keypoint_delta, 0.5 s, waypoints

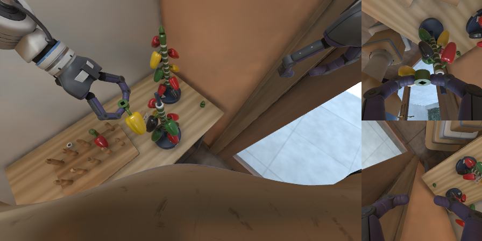R 264 217 223, -1 99 15, -100 0 -9, 39, tips 0 -28 130, 0 27 131. L -151 306 196, 47 88 -7, 13 1 99, 21, tips 0 20 129, 0 -17 130. Base. Camera 1436, 0 89 45, 100 0 0

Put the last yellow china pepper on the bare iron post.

R502500500503501501494501500t500500500i500501500 L580465535506495495515494524t500490495i500519490 B500500500
